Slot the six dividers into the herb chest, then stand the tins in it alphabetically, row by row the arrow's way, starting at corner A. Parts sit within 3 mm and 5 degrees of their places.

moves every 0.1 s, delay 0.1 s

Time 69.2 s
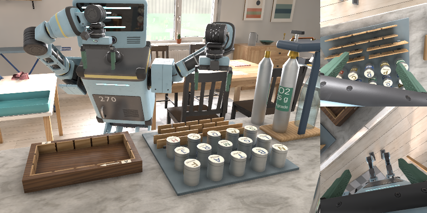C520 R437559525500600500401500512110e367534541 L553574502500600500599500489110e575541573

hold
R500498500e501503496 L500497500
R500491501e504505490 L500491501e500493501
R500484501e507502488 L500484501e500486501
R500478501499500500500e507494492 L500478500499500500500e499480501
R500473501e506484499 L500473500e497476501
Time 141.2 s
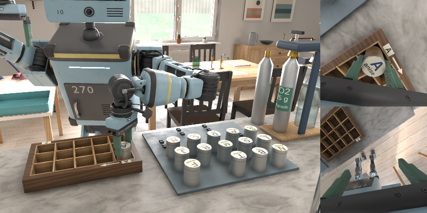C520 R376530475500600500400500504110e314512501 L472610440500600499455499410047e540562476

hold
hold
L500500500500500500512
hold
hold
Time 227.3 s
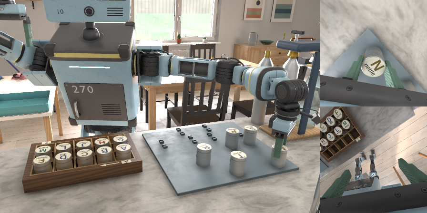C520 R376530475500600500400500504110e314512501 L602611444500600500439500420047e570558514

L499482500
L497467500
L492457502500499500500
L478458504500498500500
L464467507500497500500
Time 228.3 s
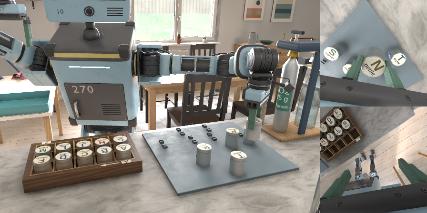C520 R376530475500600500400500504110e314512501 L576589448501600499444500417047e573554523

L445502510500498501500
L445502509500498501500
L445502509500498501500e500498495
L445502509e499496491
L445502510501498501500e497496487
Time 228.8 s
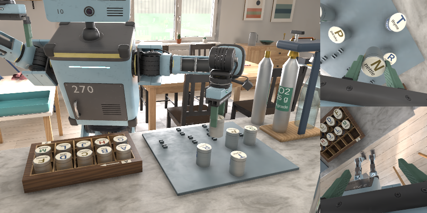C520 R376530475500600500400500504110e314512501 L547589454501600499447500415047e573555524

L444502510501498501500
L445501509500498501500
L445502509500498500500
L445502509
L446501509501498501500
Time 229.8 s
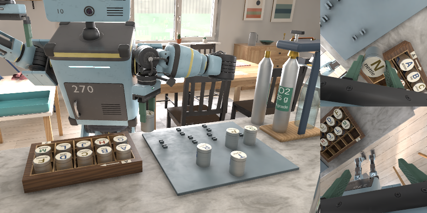C520 R376530475500600500400500504110e314512501 L485591465501600499453500412047e554549488

L452500508500498501500e465492466
L459500507e468492473
L472500505e476494482
L483500503500499500500
L493501501
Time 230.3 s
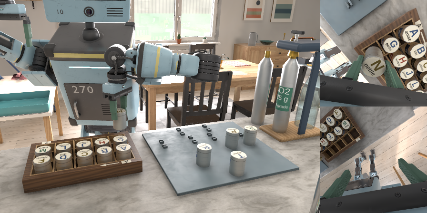C520 R376530475500600500400500504110e314512501 L464591469501600499455500411047e540546476

L498500500
hold
hold
L500508501500500501500
L500518502
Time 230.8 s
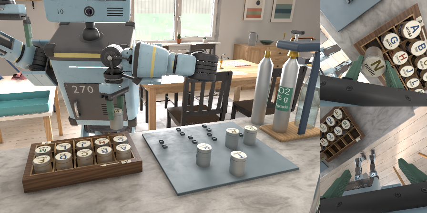C520 R376530475500600500400500504110e314512501 L462591470501600499456500410047e538546475

L500528501
L500534500
L500534500
L500528501
L500519501
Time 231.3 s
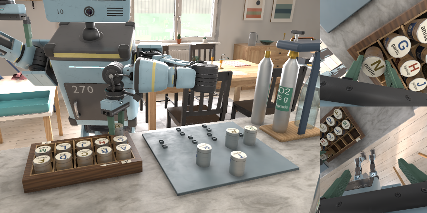C520 R376530475500600500400500504110e314512501 L462609470500600499456500410047e539556474

L500512500
hold
L500501500
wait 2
L500500500500500500512
L500498500500500500522
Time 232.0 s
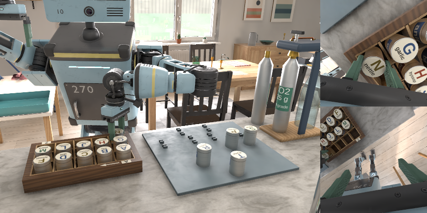C520 R376530475500600500400500504110e314512501 L462612470500600499456500410047e539558475

L500484500
L502471500500501500500e503480502
L515472501500502500500e514482511
L530480502500503500500
L543490502500504500500
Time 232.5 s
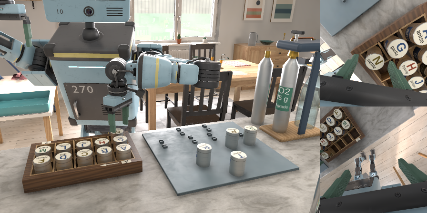C520 R376530475500600500400500504110e314512501 L466601470500600499454500411069e541552476

L549497502500504500500
L551501502500504500500
L551501503500504500500
L552501503500504499500
L552501502500504499500
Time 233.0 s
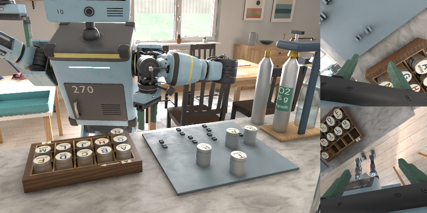C520 R376530475500600500400500504110e314512501 L496600471500600499447499415069e566555504

L551502502500503499500
L551501503500503499500
L551501503500504500500
L551501502500504500500
L551501502500504499500
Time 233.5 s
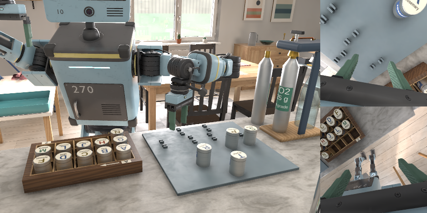C520 R376530475500600500400500504110e314512501 L524601472499600499441499419069e574556531

L551501502500504499500
L551501502500504499500
L552501503500504500500e501502525
L552501503500504500500e500505521
L550501502500504499500e499502516
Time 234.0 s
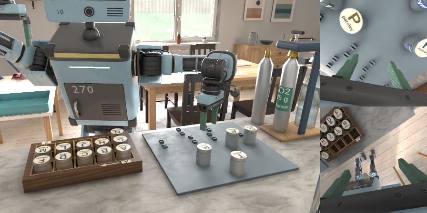C520 R376530475500600500400500504110e314512501 L553601473499600500435499424069e575557547

L544501502500503499500e499500511
L537501502500503499500
L526500501
L515499500500501500500
L507500500
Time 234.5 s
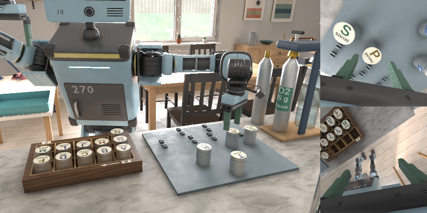C520 R376530475500600500400500504110e314512501 L570602474500600500432500427069e575556550

hold
hold
hold
hold
L499505500
L499512500
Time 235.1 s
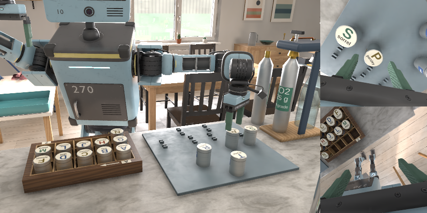C520 R376530475500600500400500504110e314512501 L570603474500600500432500427069e575556550

L500518501
L500521501
L500517500
L500511500
L500505500
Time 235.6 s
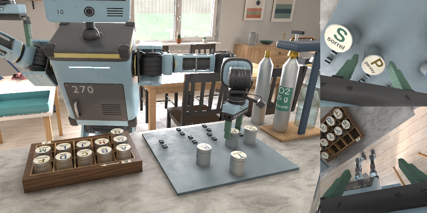C520 R376530475500600500400500504110e314512501 L570611474500600500432500427069e575556551

hold
hold
L500500500500500499470
hold
hold
hold
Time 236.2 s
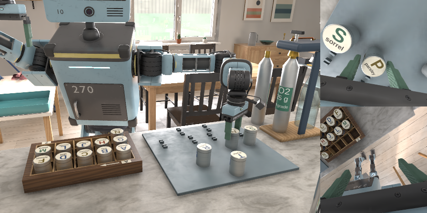C520 R376530475500600500400500504110e314512501 L570612474501600500432500427052e575556551

hold
hold
L500496500
L500489500
L499477499
L496463500500498500500
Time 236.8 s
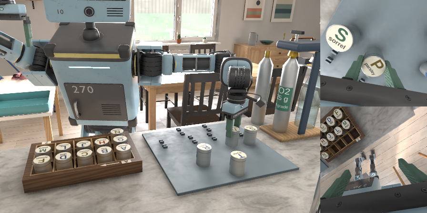C520 R376530475500600500400500504110e314512501 L570608474501600500432500427047e575556551

L487457499500497500500
L474461498500496500500
L462473496500496500500
L453487496501496500500
L449496496501497501500
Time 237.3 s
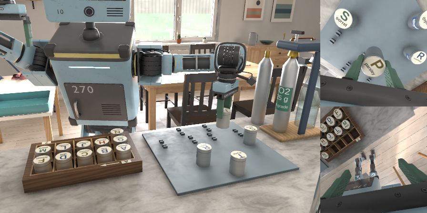C520 R376530475500600500400500504110e314512501 L554590473501600500437500422047e575555544

L448500495500497501500
L448502495500497501500
L448502495500497501500
L448501495500497500500
Re500500500 L447501495500497500500e493495461
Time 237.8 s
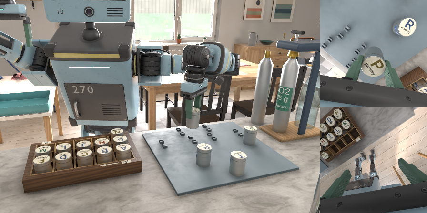C520 R376530475500600500400500504110e314512501 L529590471501600500441500419047e575555532

L447501496500497501500
L448500495500497501500
L448502495500497501500
L448501495500496500500
L448501496500496500500e473493452
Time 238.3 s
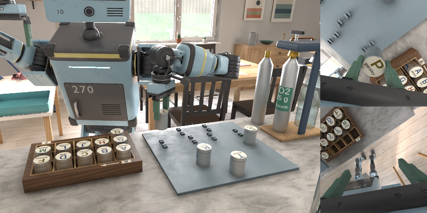C520 R376530475500600500400500504110e314512501 L500591469501600500446500416047e567552508

L448501496500497501500e468492454
L448501495500497501500e465492456
L448501495500497501500
L448500495499497501500
L449501496500497500500
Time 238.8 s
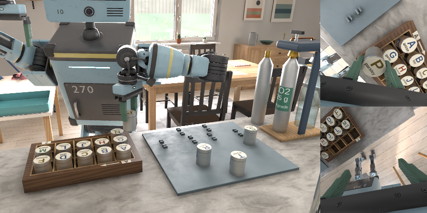C520 R376530475500600500400500504110e314512501 L469591466501600499452500412047e544548478

L452501496500497500500
L457500496500497501500
L467500497e470495485
L479500498
L489500499
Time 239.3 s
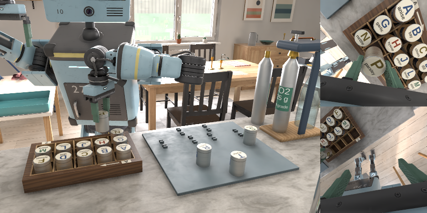C520 R376530475500600500400500504110e314512501 L448591465500600499455500411047e525546467

L496501500500499500500
L500500500
L501499500500500500500
hold
L500504500
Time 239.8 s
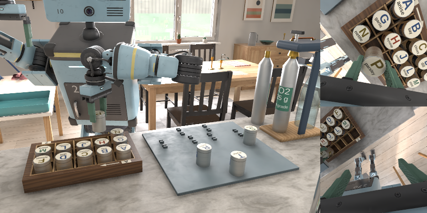C520 R376530475500600500400500504110e314512501 L447591465500600499456500410047e524546467

L501512500
L501522500
L500531500
L500534500
L500531500
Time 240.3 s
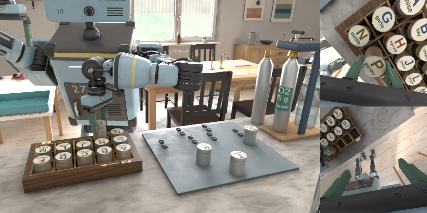C520 R376530475500600500400500504110e314512501 L447604465501600500456500410047e524554467

L500523500
L500515500
L500508500
hold
hold
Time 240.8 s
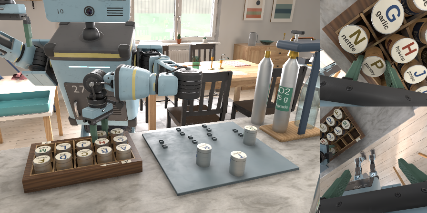C520 R376530475500600500400500504110e314512501 L448612465501600499456500410047e524558467

L500501500500501500512
L500498500500501500522e501495500
L500484500
L503470500500499500500
L517471497500497500500
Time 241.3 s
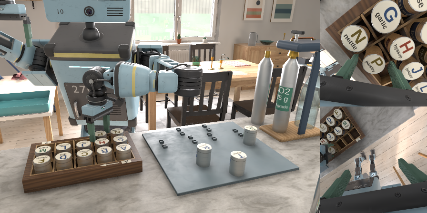C520 R376530475500600500400500504110e314512501 L448607465501600499455500411069e524556466

L533480493500496500500
L546490489500495500500
L552497488500495500500
L555502488500495500500e544502534
L555502488500495500500e540501536
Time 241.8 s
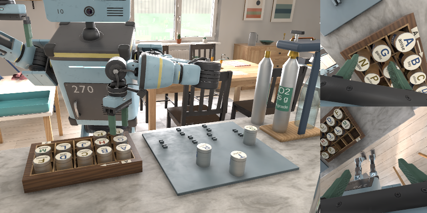C520 R376530475500600500400500504110e314512501 L472600459500600500463500407069e546553480

L555501488500494500500e536502537
L555502488500494499500
L555502488500495499500
L554501488500495500500
L554501488500495500500
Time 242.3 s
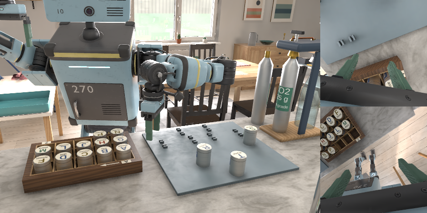C520 R376530475500600500400500504110e314512501 L499601453500600500472500404069e560554496

L555502488500495499500
L555501488500495499500
L553501488500495500500
L549501489500495500500
L542501490500496499500e505497512
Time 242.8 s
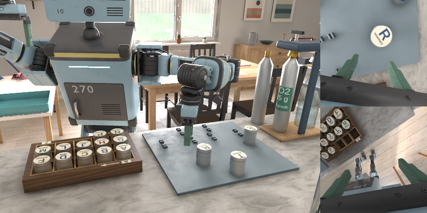C520 R376530475500600500400500504110e314512501 L528601446499600500481500402069e568556510

L530501493500497499500
L518500496
L508500498
hold
hold
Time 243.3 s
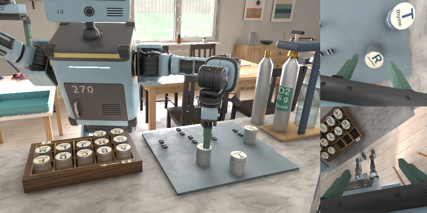C520 R376530475500600500400500504110e314512501 L540602443500600500485500401069e570555514

L499500500500499500500
hold
L500500500
L500501500
L498505499
L497511499499501500500
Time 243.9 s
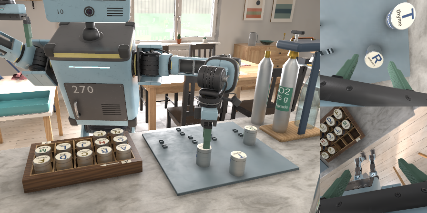C520 R376530475500600500400500504110e314512501 L540602443500600500486500401069e570555513

L497517499
L498521500
L499518500
L500511500
L500505500
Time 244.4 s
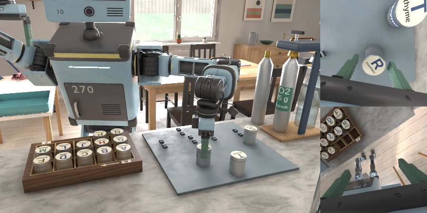C520 R376530475500600500400500504110e314512501 L539611443500600500485500401069e570557514

hold
hold
L500500499500500500470
hold
L500500500
hold
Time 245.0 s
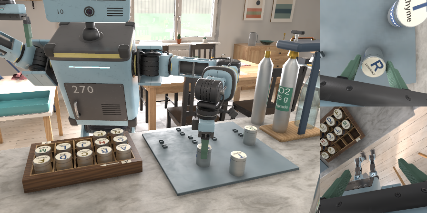C520 R376530475500600500400500504110e314512501 L539612443500600500485500401050e570558514

hold
hold
L500498500
L500491500
L500481500500500500490
L497467501500501500500
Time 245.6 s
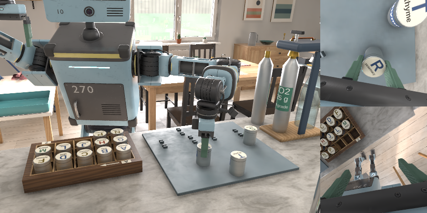C520 R376530475500600500400500504110e314512501 L539609443500600499485499401047e570557514

L491457501500503500500
L477459503500505500500
L462468505501505500500e494489485
L452482507501505500500e492490482
L448494508500505500500
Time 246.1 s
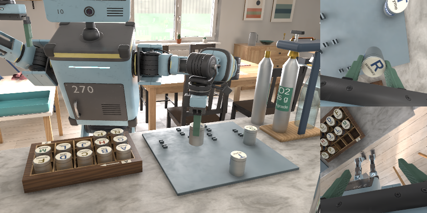C520 R376530475500600500400500504110e314512501 L529591444500600499479499402047e568553509

L446501508500504500500
L446502508500504500500
L446501508500504500500
L445501508500504501500e477493469
L445501508500504501500
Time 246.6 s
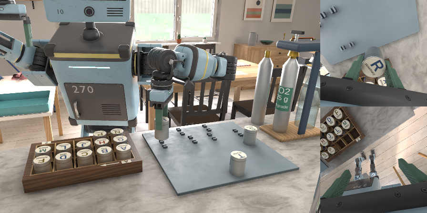C520 R376530475500600500400500504110e314512501 L500590449501600499471499404047e560551495

L446501508500504501500
L446502508501504500500
L446501508500504500500
L446501508500504501500e460493470
L446501508500504501500e459491473
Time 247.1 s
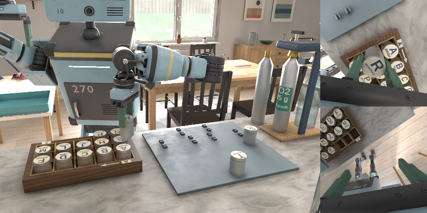C520 R376530475500600500400500504110e314512501 L471591454501600499464500407047e542548478

L446500508500504500500
L447500508500504500500
L452501507500503501500
L459501506500503501500
L471501505
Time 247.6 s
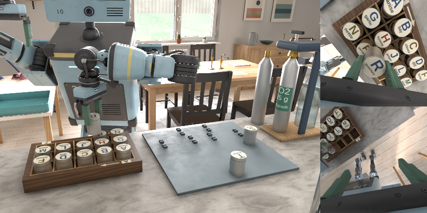C520 R376530475500600500400500504110e314512501 L442591459501600499458500409047e518545465

L482500503500501500500
L492500501
hold
hold
hold
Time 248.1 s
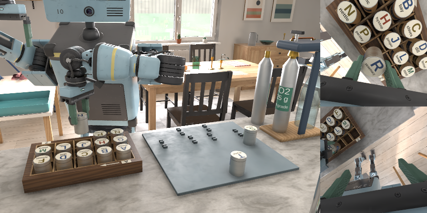C520 R376530475500600500400500504110e314512501 L433591460501600499456500410047e509545463

L500508500
L500517499
L501527499e503512499
L501534500e503515499
L500533501e502517499
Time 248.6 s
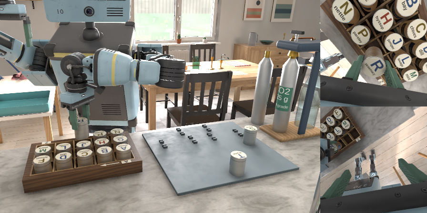C520 R376530475500600500400500504110e314512501 L433598460501600499456500410047e509549462

L499527500e500515499
L500519500e501510500
L500512500
L500505500
hold
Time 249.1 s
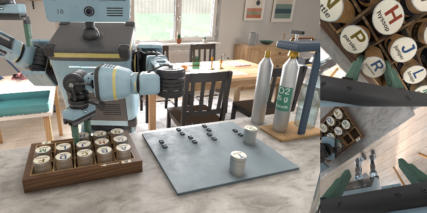C520 R376530475500600500400500504110e314512501 L433612460501600499456500410047e510556462

hold
L500501500500500500512
L500500500
hold
hold
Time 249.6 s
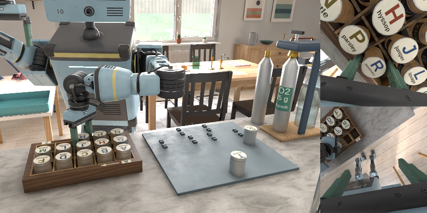C520 R376530475500600500400500504110e314512501 L433612460501600499456499410059e510556462

L500497500500500500510
L500484500
L502471501
L515471502
L530479504
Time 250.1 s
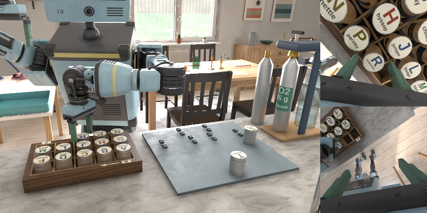C520 R376530475500600500400500504110e314512501 L433605460500600499456499410069e510552462

L543489506
L550497507500499500500e548498520
L552501507e551500525
L552501507500499500500e551502530
L553501508
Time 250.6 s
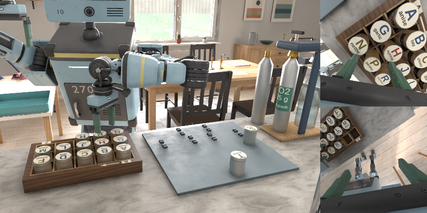C520 R376530475500600500400500504110e314512501 L459600463500600499457499410069e538551474

L553501508501499499500
L552501507
L552501507
L552501508500499500500
L552501508
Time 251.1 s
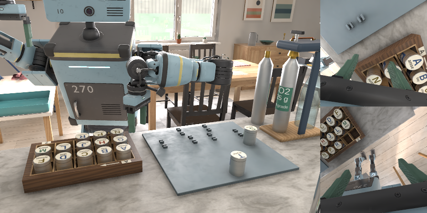C520 R376530475500600500400500504110e314512501 L485600467500600500458500409069e557553492

L552501507500499499500
L552501507
L552500507500499499500
L553500507
L553501507500499500500
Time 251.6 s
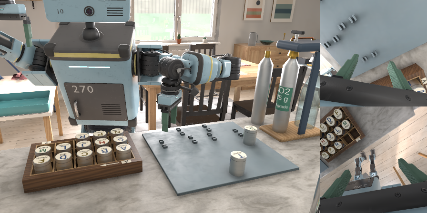C520 R376530475500600500400500504110e314512501 L513601470500600500459499409069e572555520

L552501508
L552501508500499499500
L552501507e502503534
L552500507e500505529
L552500507500499500500e499505525
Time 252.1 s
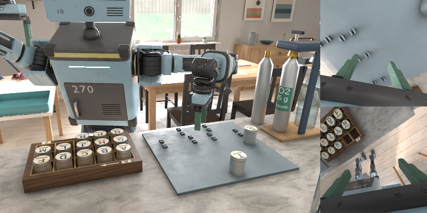C520 R376530475500600500400500504110e314512501 L545601475500600500461500408069e575557546

L552500507
L552501508
L552501508500499499500
L551501507
L546501506
